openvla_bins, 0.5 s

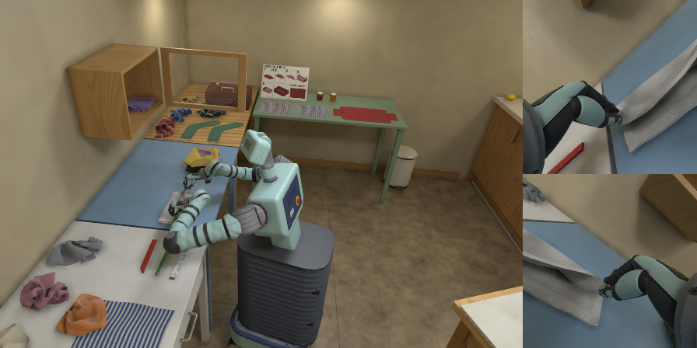R -406 81 2017, -40 84 37, -91 -42 -4, 0, tips 12 34 105, 19 41 105, 5 42 106. L -434 199 1837, -37 71 61, 92 37 13, 0, tips 13 -32 105, 18 -43 106, 7 -44 106. Base. Camera 1227, 5 -84 -54

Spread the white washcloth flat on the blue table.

139 148 138 130 114 130 0 128 128 128 128 128 128 128 128 128 139 145 137 129 125 134 0 128 128 128 128 128 128 128 128 128 128 128 128
